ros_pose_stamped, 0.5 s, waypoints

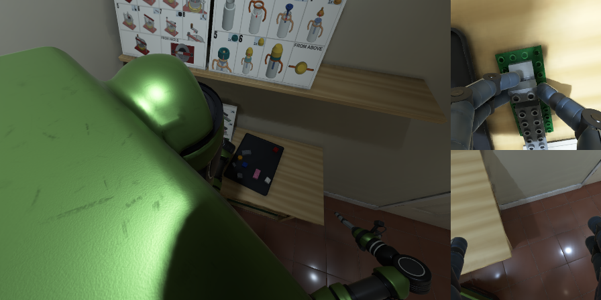R 597 -201 1054, 62 19 -76, 43 -89 13, 126, tips 0 -75 146, 12 74 147, -12 74 147. L 262 475 909, 0 0 -100, -39 92 0, 21, tips 0 20 146, 12 -15 145, -12 -23 147. Base. Head 58 59. Camera 68 58 1805, 27 44 -86, 85 -53 0
right_pose: {position: {x: 0.5974, y: -0.2007, z: 1.0543}, orientation: {x: -0.910, y: -0.228, z: -0.345, w: 0.018}}
right_gripper: {position: 0.1261}
right_thumb: {thumb_x: 0.0000, thumb_y: -0.0749, thumb_z: 0.1456}
right_index: {index_x: 0.0115, index_y: 0.0737, index_z: 0.1467}
right_middle: {middle_x: -0.0115, middle_y: 0.0737, middle_z: 0.1467}
left_pose: {position: {x: 0.2623, y: 0.4753, z: 0.9085}, orientation: {x: 0.201, y: -0.980, z: 0.000, w: 0.001}}
left_gripper: {position: 0.0214}
left_thumb: {thumb_x: 0.0000, thumb_y: 0.0198, thumb_z: 0.1456}
left_index: {index_x: 0.0115, index_y: -0.0148, index_z: 0.1450}
left_middle: {middle_x: -0.0115, middle_y: -0.0227, middle_z: 0.1471}
base: {forward: 0.0000, left: 0.0000, turn_left: 0.000}
head: {pan: 1.017, tilt: 1.034}

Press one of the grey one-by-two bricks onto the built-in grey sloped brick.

right_pose: {position: {x: 0.5973, y: -0.2008, z: 1.0544}, orientation: {x: -0.910, y: -0.228, z: -0.345, w: 0.018}}
left_pose: {position: {x: 0.2628, y: 0.4752, z: 0.8994}, orientation: {x: 0.200, y: -0.980, z: -0.001, w: 0.000}}
left_gripper: {position: 0.0000}
left_thumb: {thumb_x: 0.0000, thumb_y: -0.0067, thumb_z: 0.1324}
left_index: {index_x: 0.0115, index_y: 0.0008, index_z: 0.1388}
left_middle: {middle_x: -0.0115, middle_y: 0.0049, middle_z: 0.1350}
base: {forward: 0.0001, left: 0.0000, turn_left: 0.000}
